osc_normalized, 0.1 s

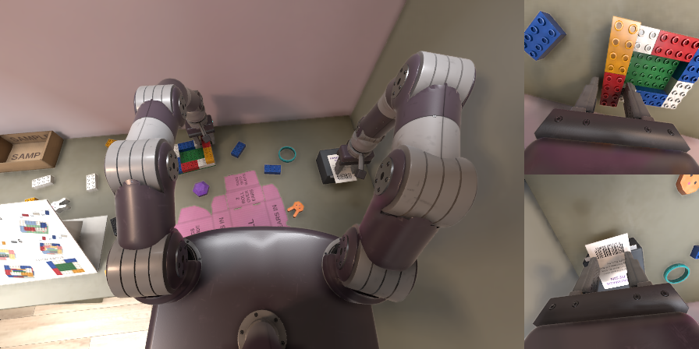R 405 -289 102, 0 0 -100, -6 100 0, 46. L 562 223 43, 1 0 -100, -28 96 0, 46. Base. Head 0 63. Camera 7 0 846, 45 0 -89, 0 -100 0

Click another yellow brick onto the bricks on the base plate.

[0.000, 0.000, 0.000, 0.000, 0.000, 0.000, 0.02, 0.000, 0.000, 0.032, 0.000, 0.000, 0.000, 0.02, 0.000, 0.000, 0.000, 0.000, 0.000]
